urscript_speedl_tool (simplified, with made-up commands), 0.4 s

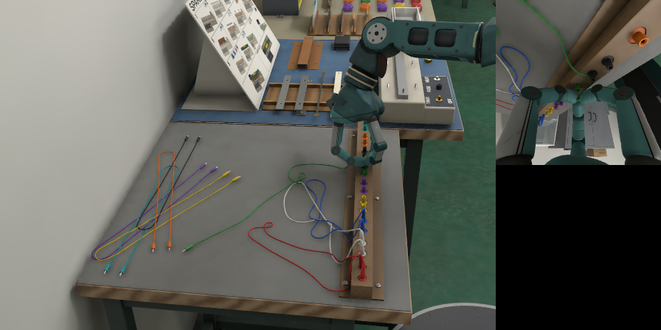R 195 639 971, 17 92 -36, 98 -20 -4, 0, tips 0 -9 135, 8 5 135, -6 3 135. Base. Camera 677, -3 54 84, 100 6 0

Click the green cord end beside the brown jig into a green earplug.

speedl(in_tool([-0.012, 0.011, -0.049, 0.18, 0.18, -0.59]), a=5)
rq_move(255)
set_thumb([0.000, -0.009, 0.011])
set_index([0.013, 0.008, 0.015])
set_middle([-0.012, 0.006, 0.017])
set_base([0.000, 0.000, 0.000])
